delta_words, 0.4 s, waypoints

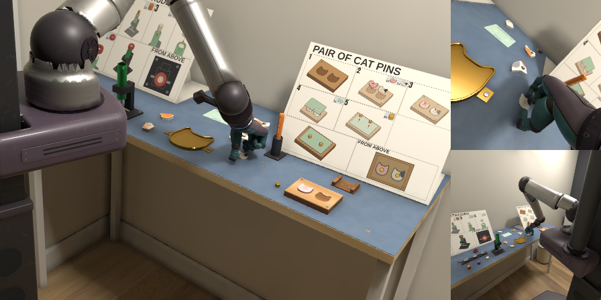R 116 672 1244, 2 100 3, 52 -3 85, 19, tips 16 23 106, 17 71 107, 6 43 73, -10 40 66, -21 39 59. Base. Camera 675, 5 47 88, 99 -11 0

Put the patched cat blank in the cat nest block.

R right 1 down 11 near 1 tipaway 0 close 1t500501500i500498500m500500500r500500500l500500500
